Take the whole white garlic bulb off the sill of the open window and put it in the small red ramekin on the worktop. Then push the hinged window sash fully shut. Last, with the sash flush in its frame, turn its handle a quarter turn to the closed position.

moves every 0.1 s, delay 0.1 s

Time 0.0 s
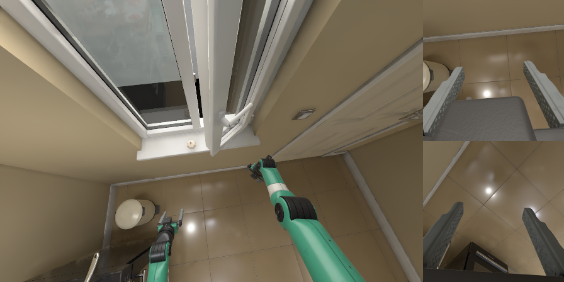C566 R563718288500600500572500430080e562614244 L453717238492588547599500516080e466630157 E492566

hold
B501500495
B502499482
B504498465
B506498449
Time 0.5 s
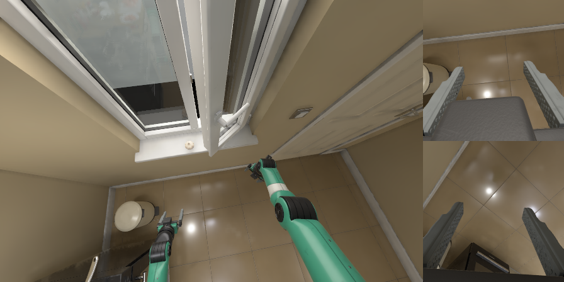C566 R563718288500600500572500430080e562614244 L453717238492588547599500516080e466630157 E492566

B507498438
B507497433
B507497433
B507497438
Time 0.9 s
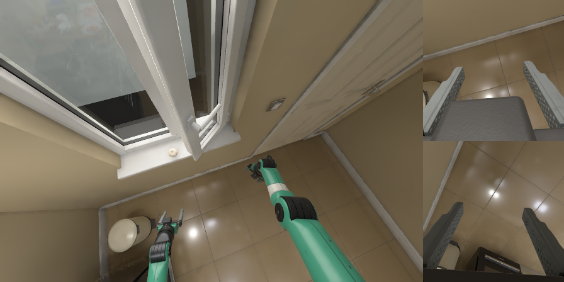C566 R563718288500600500572500430080e561614245 L453717238492588547599500516080e466630156 E492566

B506498448
B505498462
B502499480
hold
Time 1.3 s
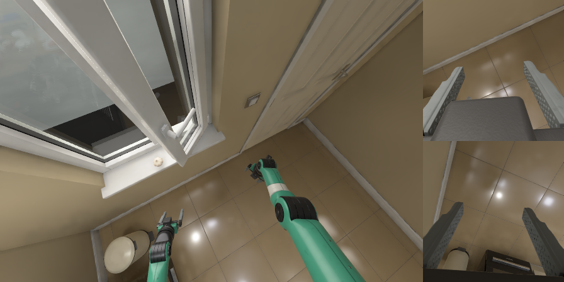C566 R563718288500600500572501430080e562614244 L453717238492588547599500516080e466630157 E492566

hold
hold
hold
L500500501
L498499505501500500500
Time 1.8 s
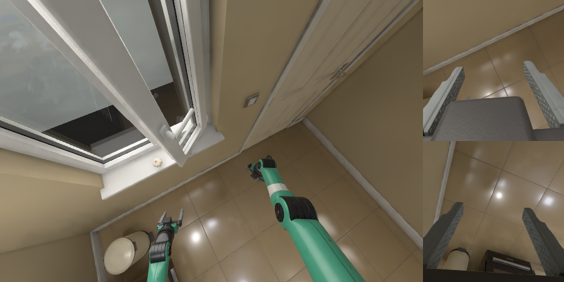C566 R563718288500600500572500430080e562614244 L453717238492588547599500516080e466630157 E492566

L496497511502499500500
L492493521504498500500
L488490530505498501500
L483486540507497501500
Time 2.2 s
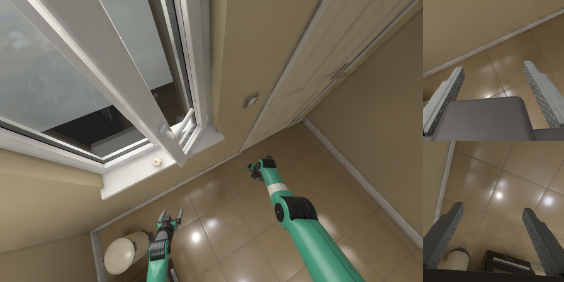C566 R563718288500600500572500430080e562614244 L451715243492586550598499517080e466631161 E492566

L479483546508497501500
L475480549509496501500
L473478549509496502500
L471477547509496503500
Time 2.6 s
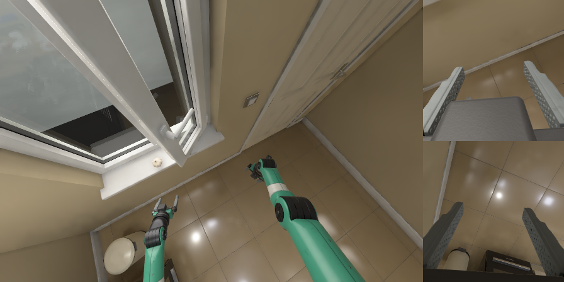C566 R563718288500600500572500430080e562614244 L443709259488581558598499521080e464633172 E492566

L470476545509496503500
L472477539508497502500
L475480532507497502500
L482485522
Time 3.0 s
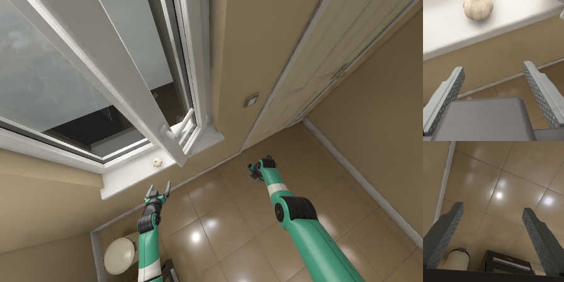C566 R563718288500600500572500430080e562614244 L432700275483574566597499525080e461633181 E492566

L487490515503499502500
hold
hold
hold
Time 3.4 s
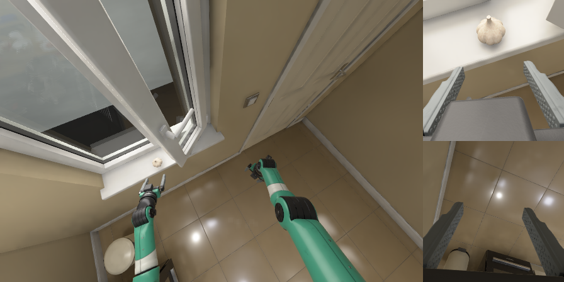C566 R563718288500600500572500430080e562614244 L428697280481571568596500526080e460633184 E492566

L499500504
L497500509499499499495
L495501519497499499500
L493503526495500498495
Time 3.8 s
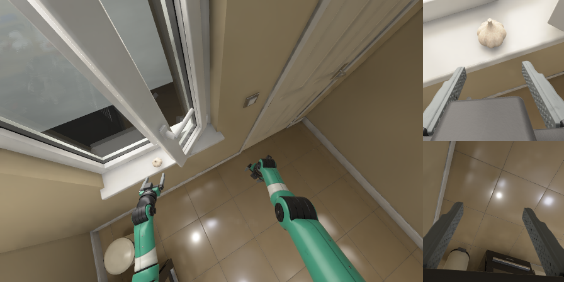C566 R563718288500600500572500430080e562614244 L426697284481572566596500527071e458632188 E492566

L492504533493500498500
L490505537492500498495
L491506536493500499500
L491507532494500499495
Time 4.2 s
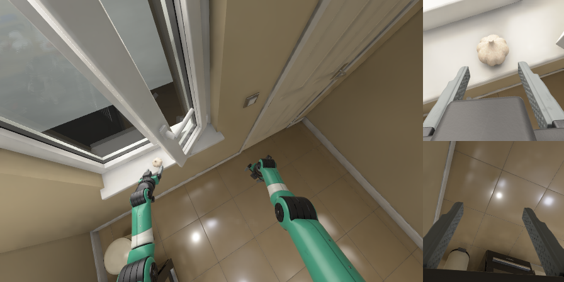C566 R563718288500600500572500430080e562614244 L423699296483578561596500527065e452627205 E492566

L494508524
L495507518498500499495
L497506510
L498504506499500500495
